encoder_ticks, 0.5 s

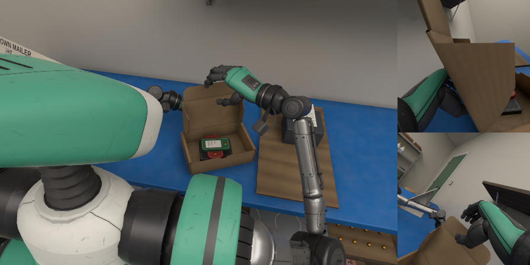R joints 24 45 10 126 103 -59 -30, 463 -151 1066, 34 63 -70, 32 62 72, 40, tips 15 20 124, 21 74 125, 4 74 125, -12 75 122, -27 77 109. L joints 54 11 -44 81 77 -57 -20, 538 -127 851, -16 -48 -86, -49 80 -36, 50, tips 15 -14 124, 21 -80 125, 4 -79 125, -13 -80 122, -27 -82 109. Torso joints 192. Base. Camera -81 -216 1513, 65 13 -74, 20 -98 0
2323,2565,2157,3484,3225,1372,1706,40,15,20,124,21,74,125,4,74,125,-12,75,122,-27,77,109,2667,2176,1545,2966,2923,1400,1822,50,15,-14,124,21,-80,125,4,-79,125,-13,-80,122,-27,-82,109,192,0,0,2048

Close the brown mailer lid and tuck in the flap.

2322,2369,2151,3419,3292,1455,1521,40,15,19,124,21,75,125,4,74,125,-12,75,122,-27,77,109,2667,2176,1546,2966,2923,1400,1822,50,16,-14,125,21,-80,125,4,-80,125,-13,-80,122,-27,-82,109,192,0,0,2048
